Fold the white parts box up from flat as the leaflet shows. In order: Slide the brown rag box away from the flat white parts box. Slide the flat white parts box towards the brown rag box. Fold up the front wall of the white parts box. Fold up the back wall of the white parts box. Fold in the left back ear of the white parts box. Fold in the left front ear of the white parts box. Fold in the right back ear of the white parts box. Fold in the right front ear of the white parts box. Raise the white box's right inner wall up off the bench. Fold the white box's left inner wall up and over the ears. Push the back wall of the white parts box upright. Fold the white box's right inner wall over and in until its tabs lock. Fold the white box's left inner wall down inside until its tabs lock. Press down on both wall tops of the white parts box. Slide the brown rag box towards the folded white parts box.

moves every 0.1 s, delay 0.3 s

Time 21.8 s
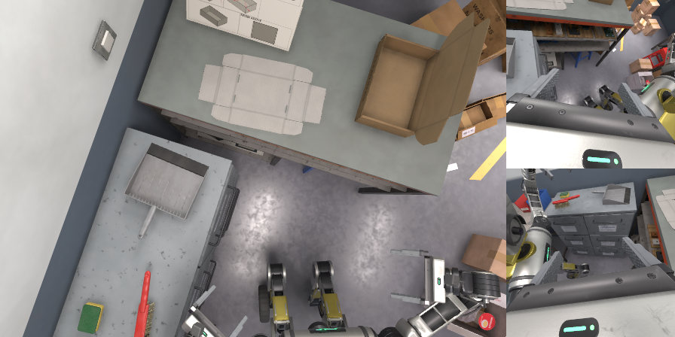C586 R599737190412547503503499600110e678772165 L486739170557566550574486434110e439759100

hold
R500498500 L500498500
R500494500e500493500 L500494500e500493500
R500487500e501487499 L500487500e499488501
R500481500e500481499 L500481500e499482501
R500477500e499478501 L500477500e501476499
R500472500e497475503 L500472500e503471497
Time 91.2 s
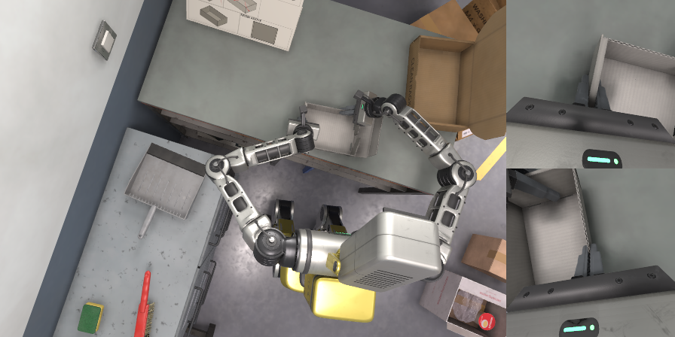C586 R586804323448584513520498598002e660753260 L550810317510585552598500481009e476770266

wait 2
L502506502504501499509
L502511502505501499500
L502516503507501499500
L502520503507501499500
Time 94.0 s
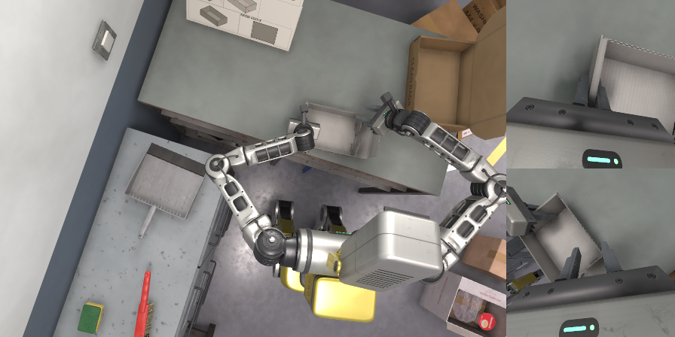C586 R599781315459584537565498576038e675737249 L551810317512585551598500478010e476768266

R523499490500518501500
R523499490501518500504
R523500490501518500500
R523500490500518500500
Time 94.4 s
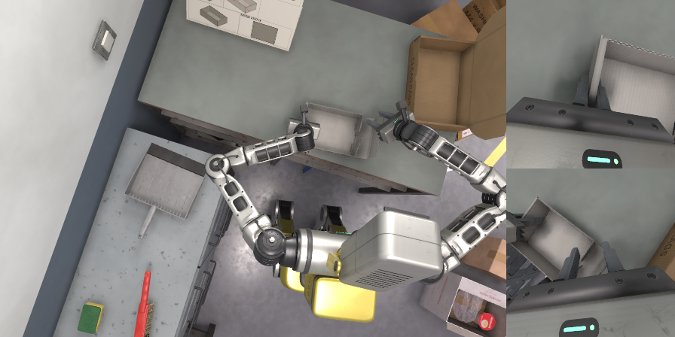C586 R609779311470583547583498556042e682735242 L551810317512585551598500478010e476768266

R523500490500518500500
R523500490500518500504e507497488
R523500489501518500500e506496488
R522501490501518500503
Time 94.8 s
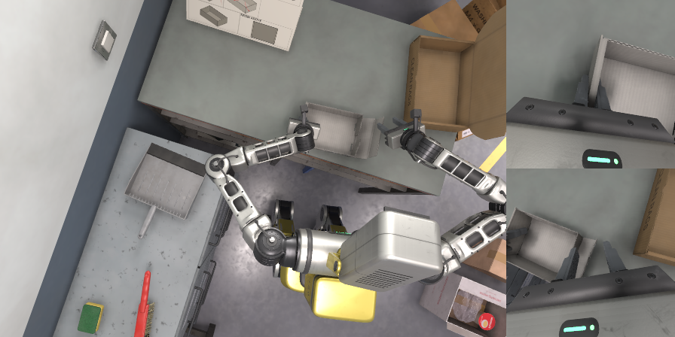C586 R619779306484582555595497532046e687735236 L551810317512585551598500478010e476768266

R519508492500517500500
R514516494500517501500
R508522497501517501500
R502522499501516500500
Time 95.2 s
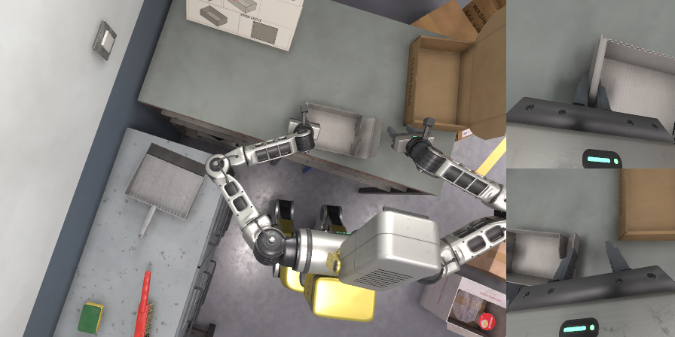C586 R629779302499581558600498505053e690734231 L551810317512585551598500478010e476769266

R499517500500511500500
R500511501500505500500
hold
R500502500
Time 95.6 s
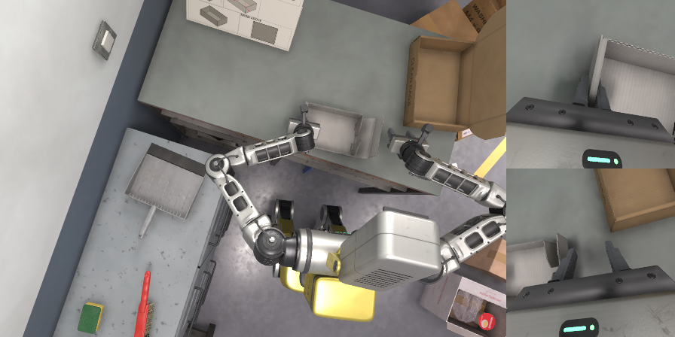C586 R632788300512581558598498481053e688737233 L551810317512585551598500478010e476769266

hold
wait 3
R499500499
hold
hold
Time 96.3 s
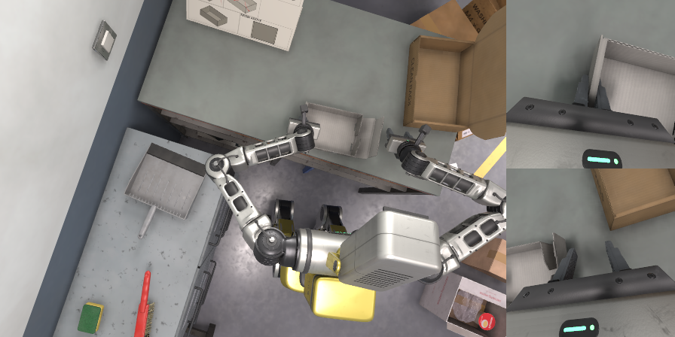C586 R632789300514581557598498479053e687738235 L551810317512585551598500478010e476769266

hold
R492501501500501500500 L499504501502500500490
R483502501
R479500503
R478497505e484495520
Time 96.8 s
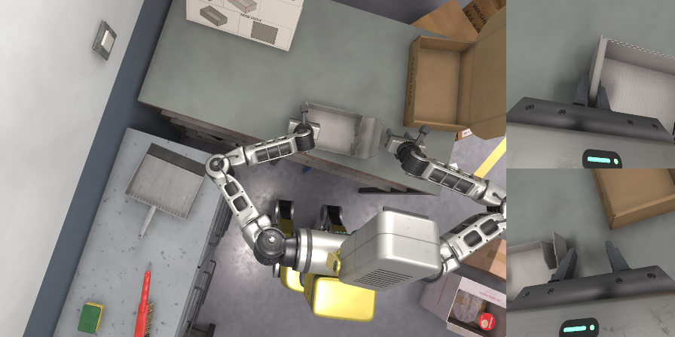C586 R631789300514581557598498479053e687738235 L551810317512585551598500478010e476769266

R477496506
R477497505
R477499505
R477501506
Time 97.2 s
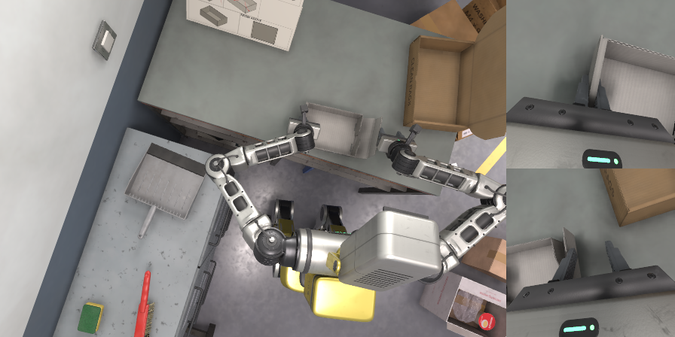C586 R623789301514581557598498478053e682737242 L551810317512585551598500478009e476769266

R477504506
R478506505
R479509505
R479511505499500500507e480501514
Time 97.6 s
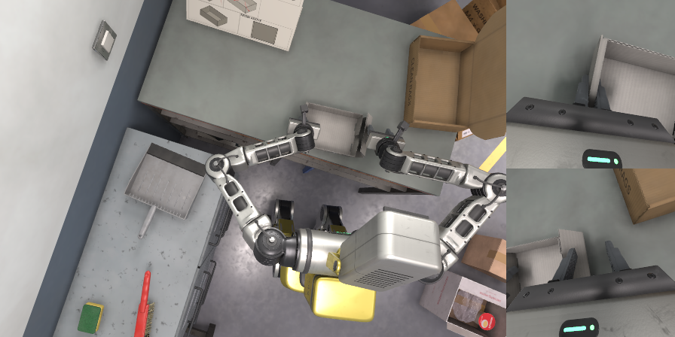C586 R613788303514581557598498478053e674737251 L551810317512585551598500478009e476768266

R482512504e482503512
R486512504500500500503e485506509
R491514503500500499500
R495514502499500497495
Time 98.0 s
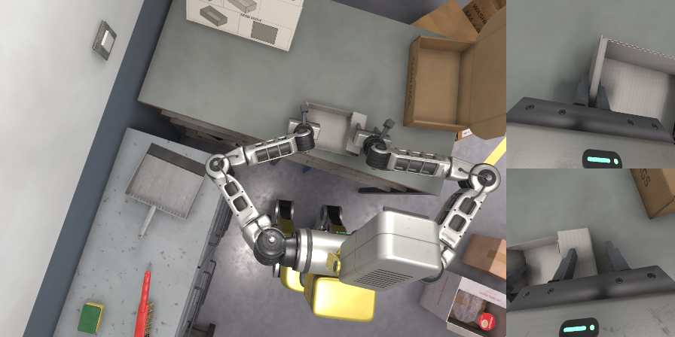C586 R604792305514581557597498478060e665738257 L551810317512585551598500478009e476769266

R497515501498500494500
R499516500498500492495
R501516500498499492500
R502516500498499492491
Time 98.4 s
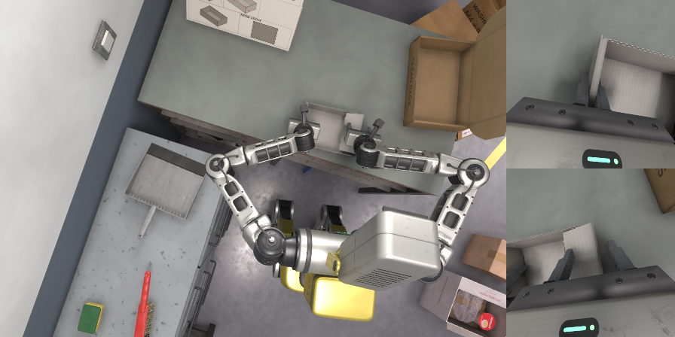C586 R599797306516581557597496477058e660741261 L551810317512585551598500478009e476769266

R504515500498500493500
R504514500498500495492
R503509500499500497500
R501505500500500499463
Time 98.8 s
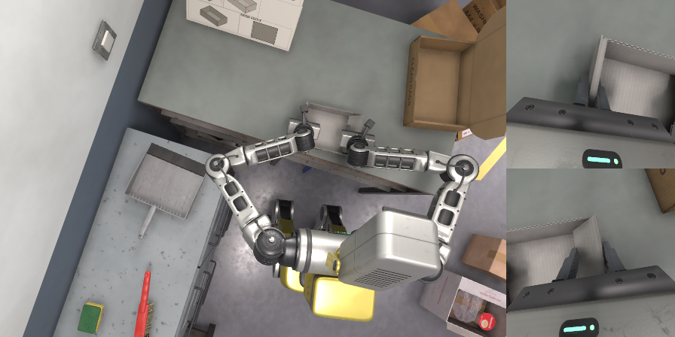C586 R599803306525580555596484478044e654743263 L551810317512585551598500478009e476769266

R501503500
R498504500
R497504500499500501500
R497504500500500503500
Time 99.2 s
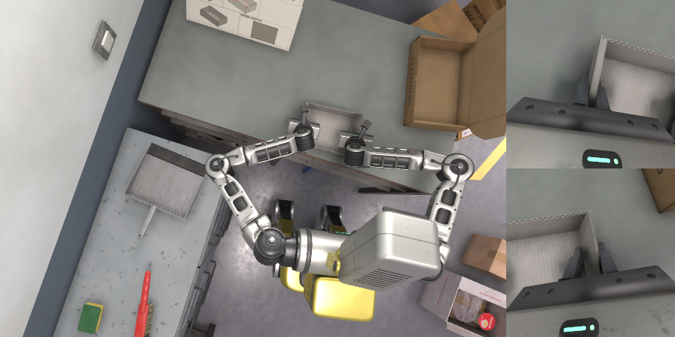C586 R601806306530579554595479478024e653744264 L550810317511585551598500478009e476769266

R497503500501500506500
R498503500501501508500
R500503500502501509500
R500503500502500508500
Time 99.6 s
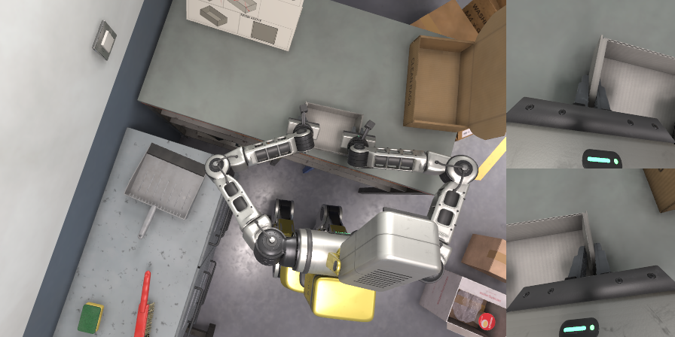C586 R602806306526580555596484478015e656744262 L550810317511585551598500478009e475769266

R501502499501500504500
hold
R501502500
hold
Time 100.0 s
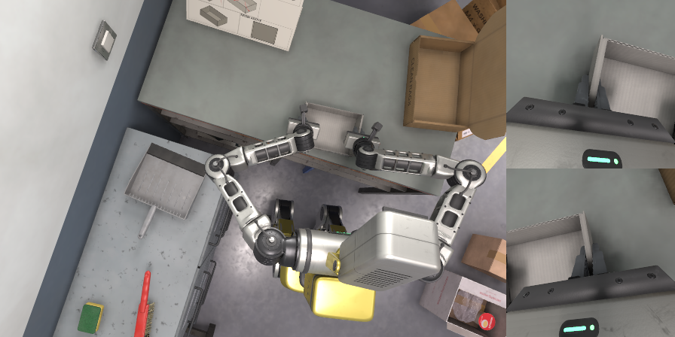C586 R602806306513581558598499478009e663746259 L550810317512585551598500478009e476769266

hold
R501508500500500501509
R500513500
R501517500499500500509e497504501
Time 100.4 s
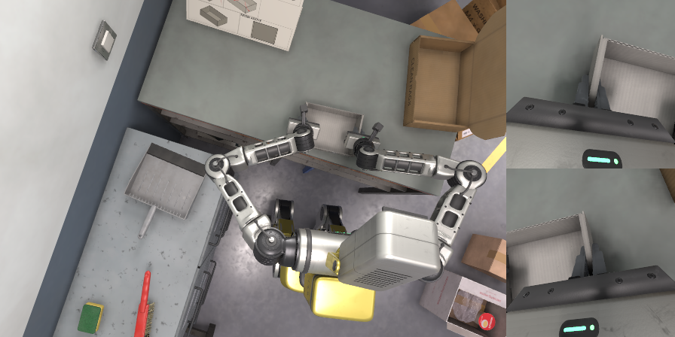C586 R602806306514581558597500478008e663746259 L550810317512585551598500478009e476769266

R500518500e497506501
R501519500e498510500
R501520501e499510500
R501521502
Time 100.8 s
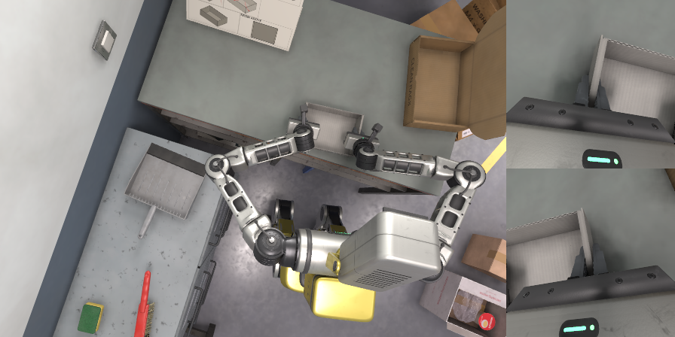C586 R602808306513581557597500478010e663747259 L550810317512585551598500478009e476769266

R501522502
R501523503
hold
R502522503
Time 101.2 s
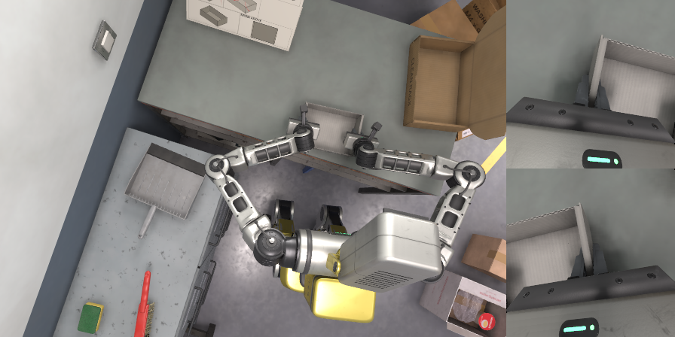C586 R601810305512584554597500478010e663747259 L550810317512585551598500478009e476768266

hold
hold
R502508503507500497520 L501504502502500500506
R502496503507500497523 L502503502
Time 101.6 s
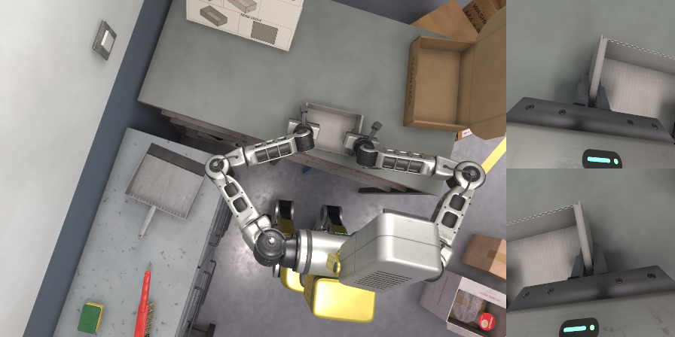C586 R601811305511584552597501478010e663748259 L550810317511585551598500478009e476769266

R501483504 L502503502502501500500
R501472503507501498506
R501459502e503478500
R501449501e503470498 L498502501
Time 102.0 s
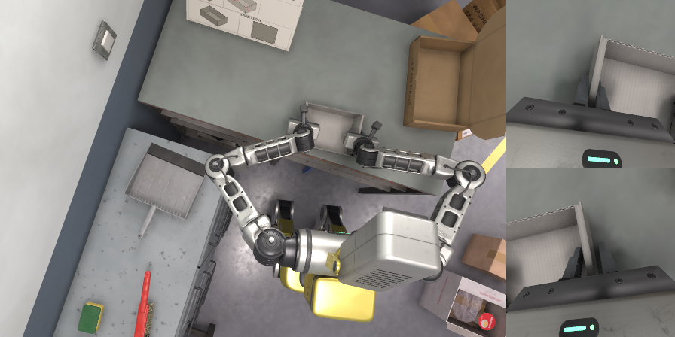C586 R601810305512584552598500478033e663747259 L550810317512585551598500478009e476769266

R500446497503499500500 L495497503
R499447494504498499504 L490493507
R506450496504498499500 L479492515
R515456500504498499500 L469496521
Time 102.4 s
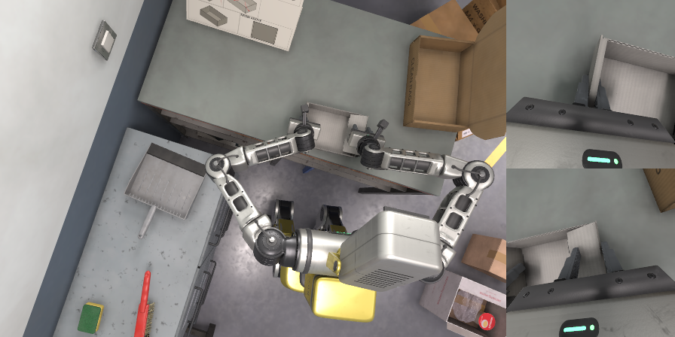C586 R602793306513581557597500477039e664739258 L551810317512585552597500477009e476768266

R530475509504497499500 L467500523
R542494518504497499503 L472502520
R549506523504498500500 L483506512
R549511523504498500500e528510470 L493509505501500499521
